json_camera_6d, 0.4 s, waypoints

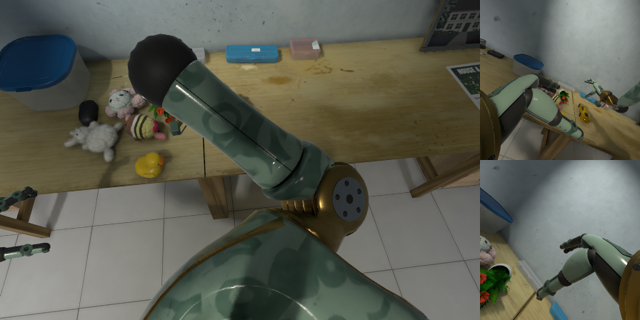R -152 -204 596, -30 -22 93, -37 -87 -33, 81, tips 13 -10 103, 18 89 104, 3 90 105. L -308 89 361, 80 -34 50, 56 74 -38, 81, tips 13 10 103, 18 -89 104, 3 -89 105. Camera 1400, 0 -45 -89
{"right": {"position": [-0.152, -0.204, 0.596], "rotation": [-0.877, 0.446, -0.178, -0.374, -0.867, -0.328], "gripper": 0.081, "thumb": [0.013, -0.010, 0.103], "index": [0.018, 0.089, 0.104], "middle": [0.003, 0.090, 0.105]}, "left": {"position": [-0.308, 0.089, 0.361], "rotation": [0.234, -0.583, -0.778, 0.558, 0.736, -0.384], "gripper": 0.081, "thumb": [0.013, 0.010, 0.103], "index": [0.018, -0.089, 0.104], "middle": [0.003, -0.089, 0.105]}}

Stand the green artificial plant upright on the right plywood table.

{"right": {"position": [-0.190, -0.188, 0.637], "rotation": [-0.665, 0.747, -0.018, -0.725, -0.650, -0.227], "gripper": 0.081, "thumb": [0.013, -0.010, 0.103], "index": [0.018, 0.089, 0.104], "middle": [0.003, 0.090, 0.105]}, "left": {"position": [-0.309, 0.089, 0.361], "rotation": [0.235, -0.583, -0.778, 0.558, 0.736, -0.383], "gripper": 0.081, "thumb": [0.013, 0.010, 0.103], "index": [0.018, -0.089, 0.104], "middle": [0.003, -0.089, 0.105]}}
